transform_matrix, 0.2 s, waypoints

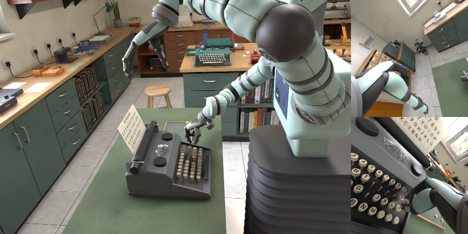R 396 -117 102, 0 0 -100, 96 -27 0, 4, tips 13 27 105, 13 50 105, 6 37 56. L 469 240 544, 0 0 -100, -87 -50 0, 81, tips 13 10 103, 18 -89 104, 3 -90 105. Base. Camera 306 888 746, 14 -88 -46, -99 -12 -7
right matrix: 0.266 0.964 0.002 0.396 0.964 -0.266 0.003 -0.117 0.004 0.001 -1.000 0.102; gripper: 0.004; thumb: 0.013 0.027 0.105; index: 0.013 0.050 0.105; middle: 0.006 0.037 0.056
left matrix: 0.502 -0.865 -0.003 0.469 -0.865 -0.502 0.000 0.240 -0.001 0.002 -1.000 0.544; gripper: 0.081; thumb: 0.013 0.010 0.103; index: 0.018 -0.089 0.104; middle: 0.003 -0.090 0.105
base: 0.000 0.000 0.000

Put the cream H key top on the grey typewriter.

right matrix: 0.264 0.964 0.001 0.390 0.964 -0.264 0.005 -0.040 0.006 0.000 -1.000 0.092; gripper: 0.000; thumb: 0.014 0.033 0.103; index: 0.014 0.045 0.104; middle: 0.005 0.037 0.056
left matrix: 0.492 -0.871 -0.006 0.469 -0.871 -0.492 0.000 0.241 -0.003 0.005 -1.000 0.544
base: 0.000 0.001 0.001
